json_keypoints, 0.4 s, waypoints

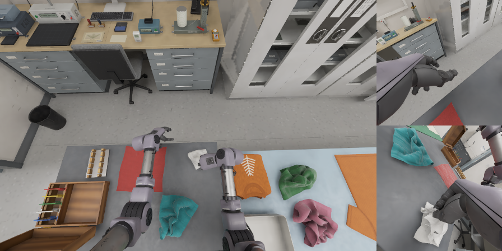R 357 -99 880, 19 9 -98, -24 97 4, 0, tips 15 35 125, 21 50 125, 5 49 125, -12 43 56, -28 40 51. L 527 128 862, -8 -28 -96, -97 25 1, 44, tips 61 -48 114, 26 -110 120, 5 -105 129, -11 -43 94, -27 -37 74. Base. Camera 220 -2 1737, 41 -1 -91, -3 -100 0
{"right": {"points": [334.2, -109.6, 996.9, 359.8, -108.9, 879.3, 355.1, -89.5, 880.1], "thumb": [14.9, 34.8, 124.8], "index": [20.6, 49.5, 125.4], "middle": [5.0, 48.6, 125.4], "ring": [-11.8, 43.2, 55.8], "little": [-27.7, 40.0, 50.8]}, "left": {"points": [537.2, 161.1, 976.8, 496.5, 135.9, 862.2, 558.4, 119.9, 861.5], "thumb": [61.1, -48.3, 114.4], "index": [26.4, -109.6, 120.3], "middle": [5.0, -105.0, 128.9], "ring": [-11.0, -42.9, 94.3], "little": [-26.7, -37.4, 74.3]}, "base": [0.0, 0.0, 0.000]}

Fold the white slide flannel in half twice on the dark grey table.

{"right": {"points": [334.3, -109.6, 997.0, 359.9, -109.0, 879.3, 355.1, -89.6, 880.1], "thumb": [17.7, 63.3, 113.0], "index": [19.6, 34.4, 119.3], "middle": [5.0, 37.1, 118.2], "ring": [-11.7, 43.2, 55.8], "little": [-27.3, 39.3, 51.3]}, "left": {"points": [537.0, 160.8, 976.7, 503.4, 133.8, 862.0, 550.9, 121.5, 861.5], "thumb": [60.3, -100.5, 76.2], "index": [29.7, -139.7, 100.5], "middle": [5.0, -150.9, 104.0], "ring": [-19.3, -133.9, 108.0], "little": [-43.6, -117.4, 90.2]}, "base": [0.0, 0.1, 0.000]}
